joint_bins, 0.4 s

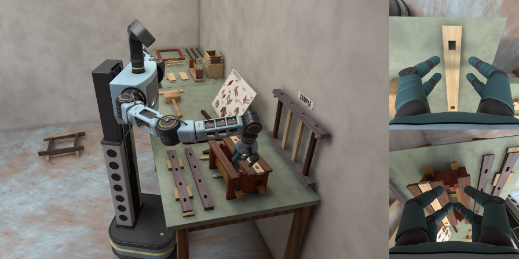R joints 89 41 -76 52 -86 101 -4, 582 -322 235, -6 21 -98, -96 -29 0, 35, tips 18 -25 131, 19 25 131, -19 8 131, -19 -8 131. L joints 84 132 -126 54 -61 61 25, -108 728 49, 0 0 -100, -37 93 0, 51, tips 18 34 131, 19 -33 131, -19 -34 131, -19 33 131. Torso joints 714. Base. Camera 540 -1330 1010, -13 84 -53, 99 16 0

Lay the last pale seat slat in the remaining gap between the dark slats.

128 128 128 128 128 128 128 78 128 128 128 128 128 128 128 128 128 128 128 128 136 125 120 123 127 125 127 116 128 128 128 128 128 128 128 128 128 128 128 128 128 128 128 128
